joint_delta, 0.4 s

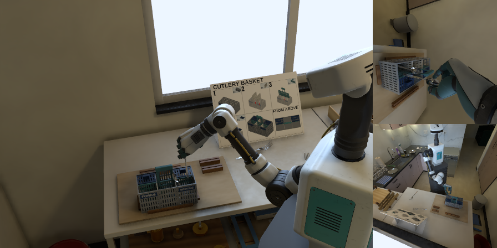R joints 28 0 108 30 -92 -84, 573 -159 233, 64 -13 -76, 14 99 -5, 14, tips 16 26 124, 15 65 126, 7 45 62, -10 43 56, -22 42 51. Torso joints 458. Base. Camera -132 721 1129, 51 -65 -56, -82 -57 -7

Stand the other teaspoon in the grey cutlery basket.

R430497473497585454486t501509498i501490497m500499501r500500500l500500500 B500500500
